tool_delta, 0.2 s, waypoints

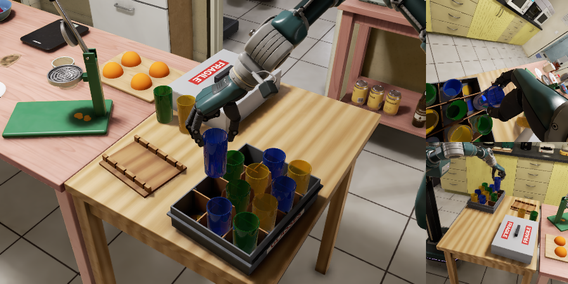R 3 621 775, 0 100 0, -99 0 -11, 46, tips 15 15 124, 24 76 125, 6 76 125, -10 43 56, -22 42 51. Camera 832, 0 63 77, 100 0 0

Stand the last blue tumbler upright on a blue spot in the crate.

R500501521501500501485t501513498i499492499m500493498r500500500l500500500
